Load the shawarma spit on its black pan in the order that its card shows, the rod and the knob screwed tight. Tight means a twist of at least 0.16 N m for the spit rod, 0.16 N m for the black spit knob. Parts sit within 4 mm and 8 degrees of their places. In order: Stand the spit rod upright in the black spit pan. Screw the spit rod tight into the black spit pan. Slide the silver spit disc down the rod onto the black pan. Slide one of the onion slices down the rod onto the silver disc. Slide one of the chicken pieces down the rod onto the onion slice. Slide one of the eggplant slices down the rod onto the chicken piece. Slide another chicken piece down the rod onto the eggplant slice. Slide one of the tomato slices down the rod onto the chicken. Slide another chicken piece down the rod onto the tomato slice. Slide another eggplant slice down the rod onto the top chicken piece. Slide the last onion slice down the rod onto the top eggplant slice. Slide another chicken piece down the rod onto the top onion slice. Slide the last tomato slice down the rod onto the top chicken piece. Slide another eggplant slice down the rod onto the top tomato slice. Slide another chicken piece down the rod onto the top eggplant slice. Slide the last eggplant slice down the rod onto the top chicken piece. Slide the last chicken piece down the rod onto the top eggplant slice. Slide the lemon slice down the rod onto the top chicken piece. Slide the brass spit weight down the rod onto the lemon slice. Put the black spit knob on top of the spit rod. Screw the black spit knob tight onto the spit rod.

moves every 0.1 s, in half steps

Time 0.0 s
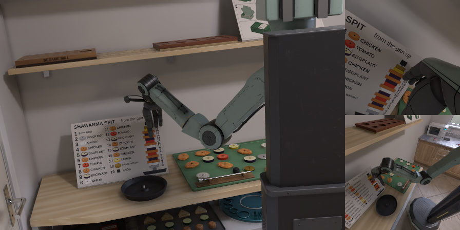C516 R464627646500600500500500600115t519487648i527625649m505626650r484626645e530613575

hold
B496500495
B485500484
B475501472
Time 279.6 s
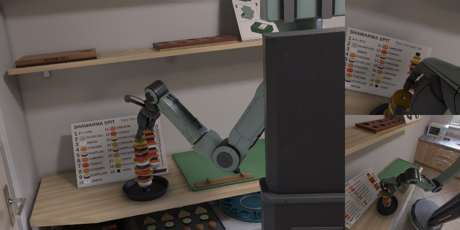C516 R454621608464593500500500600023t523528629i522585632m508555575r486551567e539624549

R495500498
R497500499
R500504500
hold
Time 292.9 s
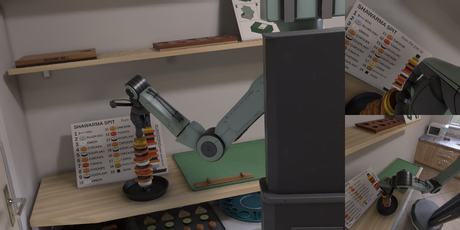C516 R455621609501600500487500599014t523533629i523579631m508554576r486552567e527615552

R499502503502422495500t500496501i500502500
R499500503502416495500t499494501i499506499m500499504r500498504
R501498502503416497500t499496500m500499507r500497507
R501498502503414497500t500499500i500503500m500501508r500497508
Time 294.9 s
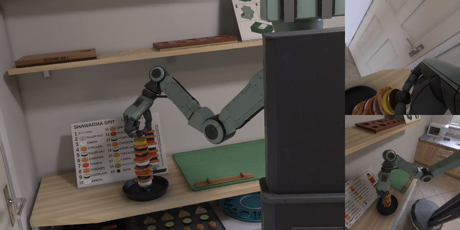C516 R454621609489599514422500438012t523533628i524577630m508552586r487549576e535609575

R500500500500552500500t500505499i501494498m500500496r500500497
R502500499500574500500t500504499i500496499m500500496r500500497
R502500499501584502500i501495499m500500496r500501497
R501500502500586500500t501505498i501494498m500500496r500501497
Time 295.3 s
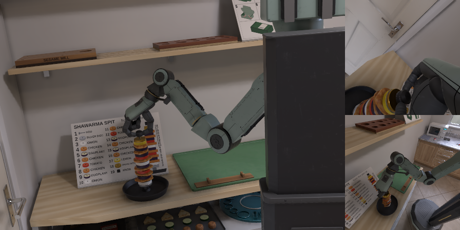C516 R454621610496599516403500476012t522533629i523577630m508552582r487549573e538616567

R500500500502586499500t501506497i501492497m500500496r500501497
R500502500502586499500t501507497m500500497r500501497
R500502500502586499500t501508497i501491496m500501497r500501497
R502500499502586499500t502509497i502490496r500501498
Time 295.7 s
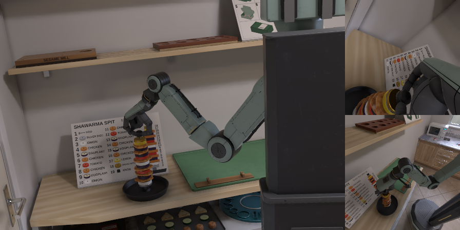C516 R455621610508599514412500548012t522534629i523577630m508552577r486550569e536619558

R502500499502586499500t502509496m500502499r500501499
R500502500501586497500m500501499
R500500500501588497500
R501500497501582497500t501507497i501492497
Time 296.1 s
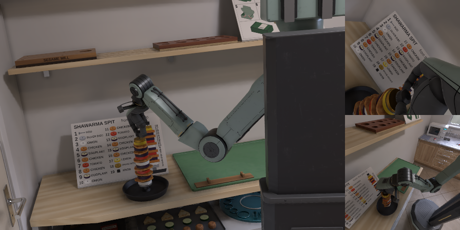C516 R456621609515599506461500592012t522534629i524577630m508554576r486551568e527614553

R499500498501558497500t500502499i500497499
R500500500501528497500t500499500i499500500m500500501
R500500500501492497500i500501500
R501502502499462498500t500499500
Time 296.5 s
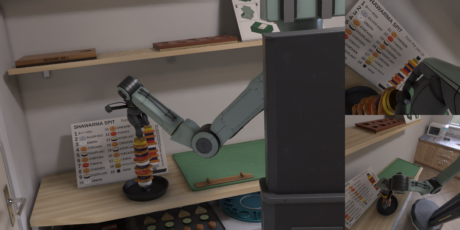C516 R456621609517599503486500599014t522533629i523578631m508554576r486551568e523611552

R501502502500436500500t500499500i500501500
R499502503500416500500t500497500i500502500
R501500502500410500500t500495500i500504500
R501500502498410501500t500495499i500503499
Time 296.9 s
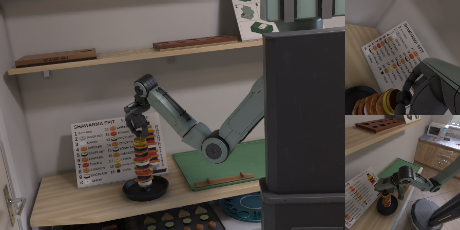C516 R455621609513598512431500573018t522530629i523581631m508554576r486551568e532618554

R500500500498410501500t500498500i500503500m500499503r500499503
R498500501498410501500t500501500m500499507r500499506
R498500501498412501500m500500507r500499506
R500500500498412501500i499500500m500500507r500499507
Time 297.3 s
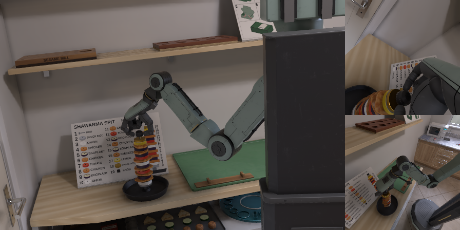C516 R455621610503598518401501513021t522528629i523583631m508553582r487550573e538618562

R499500498498410501500m500500506r500499506
R500500500496408502500t500501500i500499500m500499506r500499505
R500500500496420502500t500504500i501496500r500499503
R500498500498440501500t500505500i501495500
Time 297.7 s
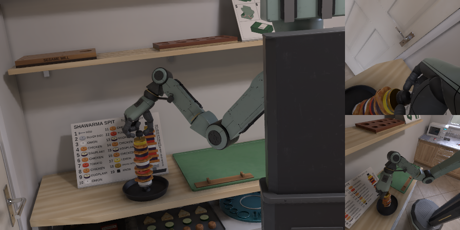C516 R454621609491598516414500450018t522530629i523582631m508552590r487549579e536612573

R499498498498466501500i500495500
R500498500498488501500t500501500i500495500
Rt500498500i501495500
R500500500t500500499i501498499m500500499
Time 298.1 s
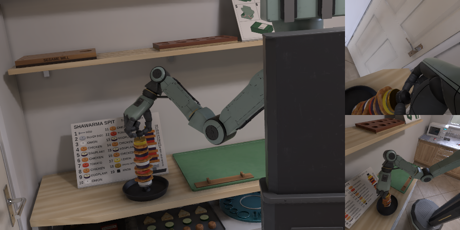C516 R454621609488598514423500437014t523531629i523577631m508552590r487548580e535609576

Rt500505498i501495497m500500497r500500497
R501500502500508500500t500507498m500499496r500500496
R503500501500520500500t500505498m500500496
R502500499500544500500t500504499m500500496r500500496
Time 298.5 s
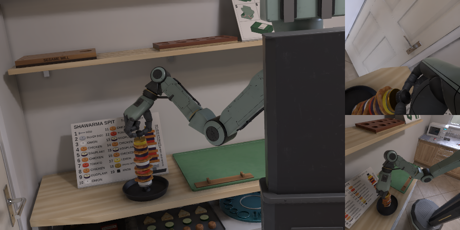C516 R454621609490598514418500443012t522533628i524577630m508552586r487548576e536610574

R500500500500568500500m500500496
R500500500500582500500t501504498i501494498m500500496r500500497
R500500500500584500500t501505498i501493498m500500496r500501497
R500500500502584499500t501506497i501492497m500500496r500501497
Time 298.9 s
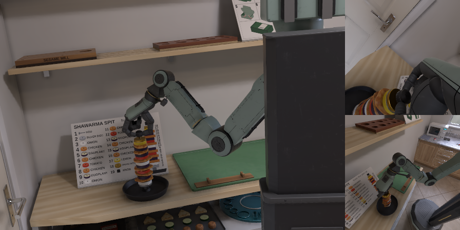C516 R455621610499599517400500497012t523534629i524577630m508552581r487549572e538617565

R500500500502584499500t500507497i501491497m500500496r500501497
R502500499502584499500t501508497i502490496m500501497r500501497
R502500499502584499500t501509496i502490496
R500500500502586499500m500502498r500501498
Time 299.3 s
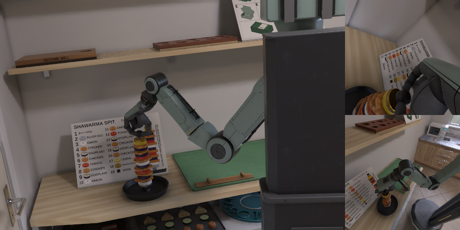C516 R455621610510599513419500559012t522534629i524576630m508553577r487550569e535619556

R499500498501586497500r500502499
R499500498501586497500
R499500498501584497500t501508497i501491496
R499500498501564497500t500504499i500496499r500499500
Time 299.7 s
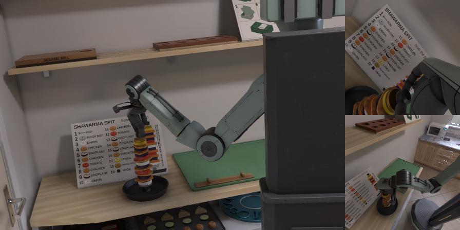C516 R456621609516599504472500596012t522534629i524576630m508554575r487552568e525613552

R500500500501536497500t500499500i501500500
R500500500501504497500i500501500
R500500500499472498500
R498500501500442500500t501499499i500501499
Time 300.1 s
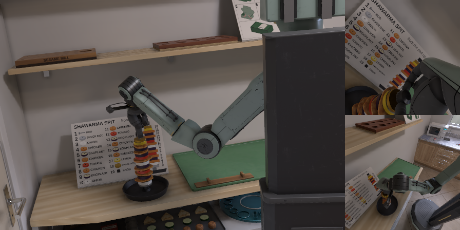C516 R456621609517598504477500597015t522533629i523578631m508554575r487551568e524612552

R499502503500420500500t500498500i500501500
R501502502500410500500t500494501i500506499m500499502r500499502
R501500502498410501500t499494501i499505500m500498508r500499506
R501500502498410501500t499498500m500498509r500499506
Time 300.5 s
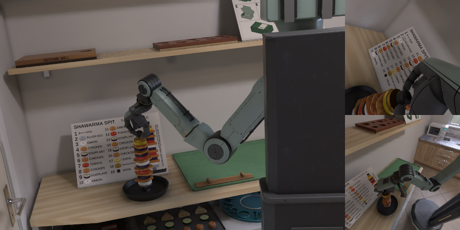C516 R455621609512598514423500564022t523527630i523583630m508553578r487550570e534619555

R498500501498410501500t499502499m500499509r500499507
R497500499498412501500m500500506r500499506
R498500501498412501500m500501504r500499505
R500500500498410501500m500501503
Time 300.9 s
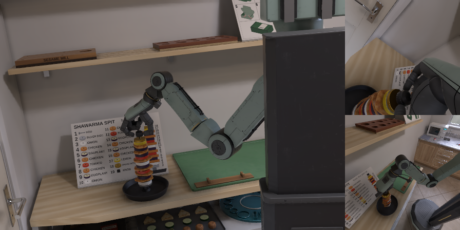C516 R454622610501598518400501501020t522529629i523584630m508552588r487549578e538618564

R500500500496408502500
R500500500496418502500t500502500i500497500r500500501
R500498500498436501500t500504500i500495500
R500498500498458501500t500504500
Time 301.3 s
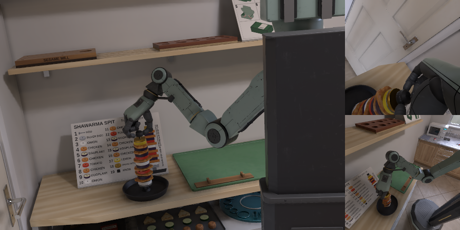C516 R454622609491598516415500448018t522530629i523582630m508553590r487548580e536611574

R500498500497482499500t500503500i500495500
R502500499497496499500t500498500i500495500
Ri500498500
R500500500t501502499i501498499m500500499r500500499
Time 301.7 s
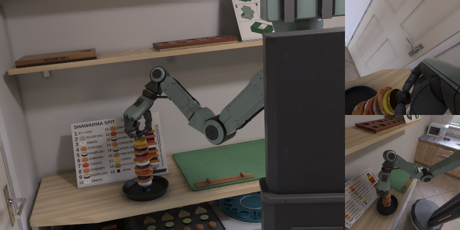C516 R454621609489598513423500437015t522531629i523577631m508553590r487548580e535609576

R500500500500506500500t501507498i501494497m500499496r500500496
R501500502500516500500t501510497i502491496
R502500499500536500500m500500496r500500496
R502498499500562500500t501510497i502490496m500500496r500500497
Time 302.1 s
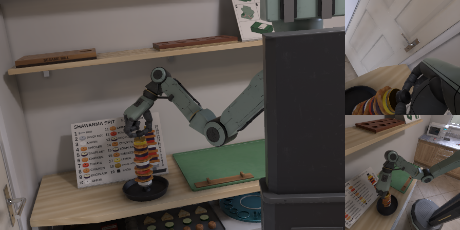C516 R454622610491599515414500449012t522533628i524576630m508552586r487548576e536611573

R502498499500578500500i501490496m500500496r500500497
R502500499502584499500m500500496r500500497
R502500499502584499500m500500496r500501497
R500500500502584499500
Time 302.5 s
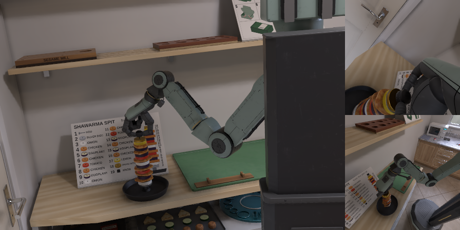C516 R455621610502599517400500509011t522534629i523576630m508552580r487549572e538618563

R500500500502586499500m500500496r500501497
R502500499502584499500
R499500498502584499500
R499500498502586499500m500502499r500501498
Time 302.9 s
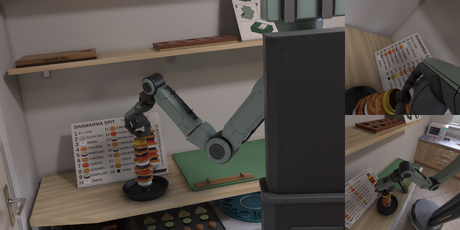C516 R456621610511599512426500567011t522534629i523576630m508552577r487550569e533618555

R499500498502586499500
R499500498501586497500
R499500498501574497500t501505498i501494498m500499500
R500500500501546497500t500501500i500499500r500500501
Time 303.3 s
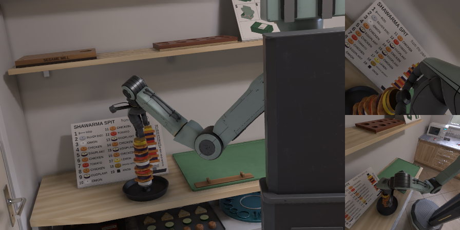C516 R456621609516599503480500598012t522534629i523576630m508554576r487551568e524612552

R500500500501512497500t500499500i500501500
R498500501499480498500
R498500501500452500500t500499499i500501499
R499500503500426500500t500498500
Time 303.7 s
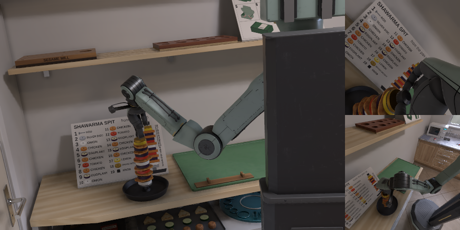C516 R456621609516599505469500595014t522532629i523578631m508553576r487551568e525613552

R501502502500412500500t500495500i499504500
R501500502500410500500t500495500i499505500m500499506r500498505
R501500502500410500500m500500507r500499506
R499500503498410501500t500501500m500501509r500499507
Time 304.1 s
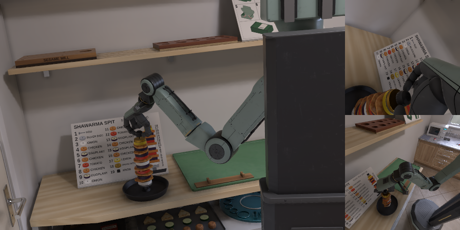C516 R455621610510598515416500554021t522527629i523583630m508552581r487549572e535619556

R498502501498412501500m500500507r500499506
R497500499498412501500m500500506r500499505
R500500500496410502500
R500500500496410502500
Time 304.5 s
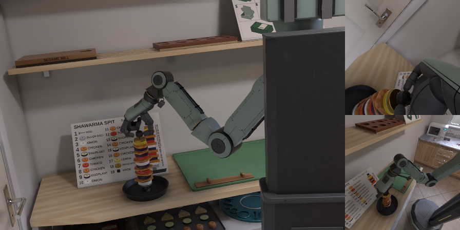C516 R454622610499598518401501489020t522529629i523584630m508553589r487548579e538617566

R500498500498412501500t500502499i500498500r500500501
R500498500498428501500t500505499i501495500
R500498500498452501500t500504500
R502500499497476499500t500503500i501495500
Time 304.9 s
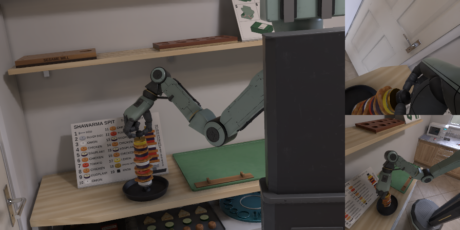C516 R454621609489598515420500439015t522532629i523579630m508553589r487548580e535610575

Rt500497500i500495500
Rt500497500i500498500
R498500501t500502499i500497499m500500499r500500499
R500500500500502500500t500508498i501494497m500500496r500500496
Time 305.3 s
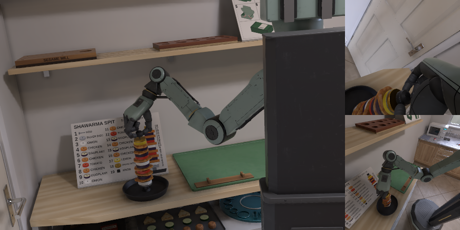C516 R454622609489598514422500437015t522530629i523577630m508553589r487548580e535609576

R503500501500512500500t501511497i502492496
R501498502500528500500t501509497m500500496r500500496
R500498500500554500500t501510497i502490496m500500496r500500497
R502500499500576500500m500500496r500500497
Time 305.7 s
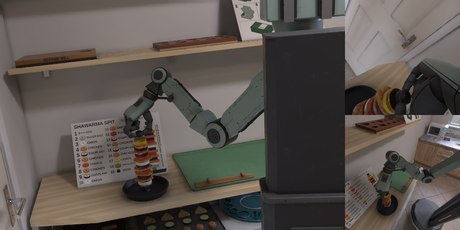C516 R454622610493599515410500457012t522534628i524576630m508553584r487548575e537612572

R502500499501584502500m500500496r500500497
R500500500501584502500m500500496r500501497
R500500500502584499500
R500500500502584499500m500500497r500501497
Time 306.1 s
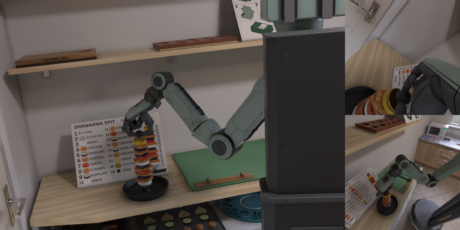C516 R455622610503599516402500520012t522534629i524576630m508553579r487549571e538619562

R499500498502584499500
R499500498501584497500m500501498r500501498
R500500500501586497500
R499500498502586499500r500502499
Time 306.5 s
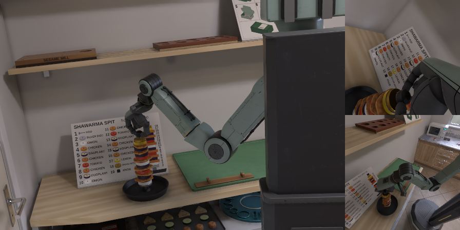C516 R456622610513599510435500576012t522534629i524576630m508554576r487550569e532618554

R499500498501586497500
R499500498501580497500t501507497i501492497
R499500498501554497500t500502499i500498499r500499500
R498500501501522497500t500499500i500501500r500499501
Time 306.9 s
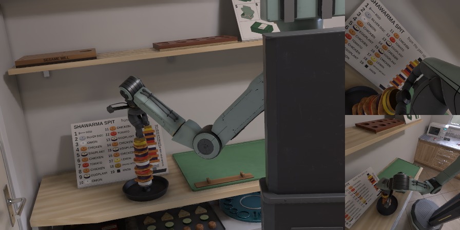C516 R456622609516599503484500599012t522534629i524577631m508554576r487551568e523611552

R498500501499490498500
R498500501499460498500t501499500i500501500
R499500503499432498500t501499500
R501502502500414500500t500496500i500503499
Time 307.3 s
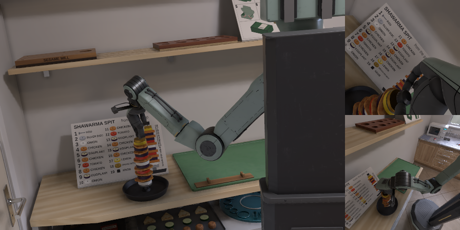C516 R455621609516598507458500591015t523532629i524579631m508554576r487551569e527615552

R501502502500410500500t499494501i499505499m500499504r500499503
R501500502498410501500t499495500i499505500m500498508r500499506
R499500503498410501500t500499499m500498509r500498508
R498502501498410501500t500502499m500500507r500499506
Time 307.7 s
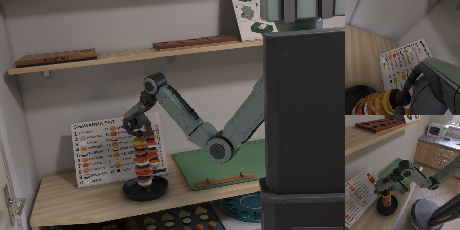C516 R455622610508598516410501543022t522527629i523584630m508552583r487549575e536619558

R499500498498412501500m500501506r500499505
R500500500498412501500
R500500500496410502500
R500500500496410502500i500499500
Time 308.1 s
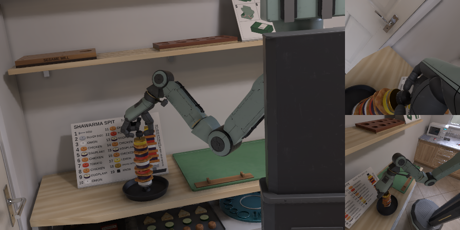C516 R454622609496598518403501477020t522529629i523584630m508553589r487548579e538616568

R500500500498422501500t500504500i500495500
R500500500498442501500
R500498500498468501500t500504500i500495500
R500498500t501499500i501495500
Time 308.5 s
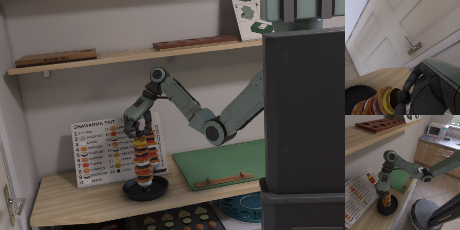C516 R454622609489598514422500437015t522532629i523579630m508553589r487548579e535609575

Rt500498500i500495500
R500500500499500498500t500499499i500499499
Rt501505498i501496498m500500498r500500498
Rt501509497i502493496m500500496r500500496
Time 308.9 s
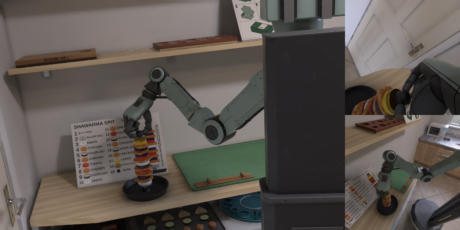C516 R453622609489598514422500437014t522531628i523577630m508553589r487548579e535609575

R502498499500510500500t501510497i502491496
R502498499500522500500t500510497i501490496m500500496r500500496
R502498499500546500500m500500496r500500497
R502498499500570500500m500500496r500500497
